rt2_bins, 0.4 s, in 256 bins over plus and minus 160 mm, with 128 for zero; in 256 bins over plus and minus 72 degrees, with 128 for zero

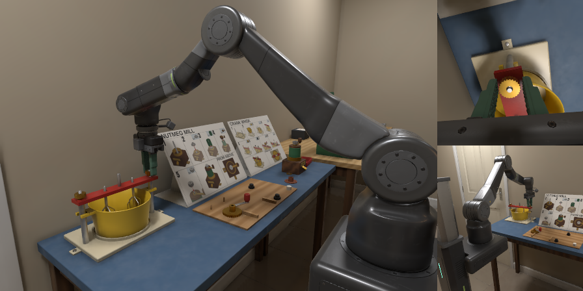R 735 49 166, 0 0 -100, -99 11 0, 32. Base. Camera 33 582 434, 60 -77 -21, -79 -61 0

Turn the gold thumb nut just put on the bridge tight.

0 128 128 128 128 128 219 180 128 128 128
